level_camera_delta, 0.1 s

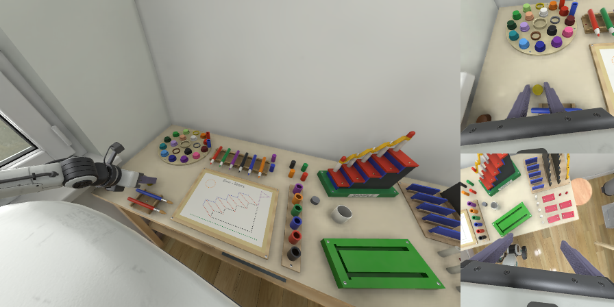R 492 171 -56, 12 98 13, 72 0 -69, 128. L -332 501 380, 13 83 55, 97 0 -23, 37. Base. Head 29 43. Camera 1278, 0 68 73, 100 0 0

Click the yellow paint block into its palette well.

R500500500 L500501501500500500500 B500500500 E499500
